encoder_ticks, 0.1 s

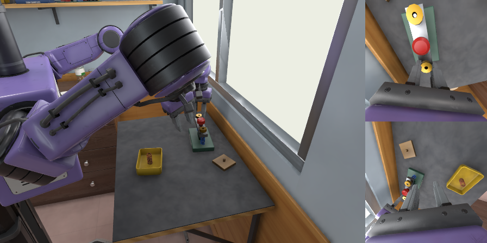R joints 134 33 53 119 86 64 143, 468 -78 180, 29 12 -95, -95 -7 -30, 38. L joints 115 -9 21 52 4 -77 90, 629 65 103, 0 0 -100, -68 73 0, 26. Torso joints 716. Base. Camera 143 -639 558, 43 75 -50, 86 -50 -2
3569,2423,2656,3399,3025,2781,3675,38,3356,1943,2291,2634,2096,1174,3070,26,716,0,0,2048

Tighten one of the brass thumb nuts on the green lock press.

3569,2423,2656,3398,3025,2782,3674,38,3332,1975,2361,2623,2018,1151,2703,15,716,0,0,2048
